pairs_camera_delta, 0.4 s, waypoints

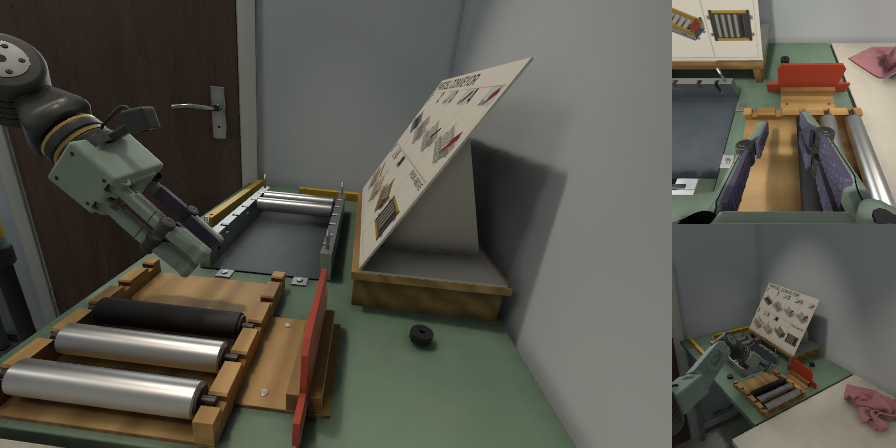R -163 24 383, 70 68 20, -9 36 -93, 39. Base. Camera 268, 7 -93 -36

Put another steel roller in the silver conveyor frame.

position x=-19 y=+34 z=-71 rotation rx=-0.1 ry=+0.1 rz=+0.1 | base forward=+0 left=+0 turn_left=+0.0
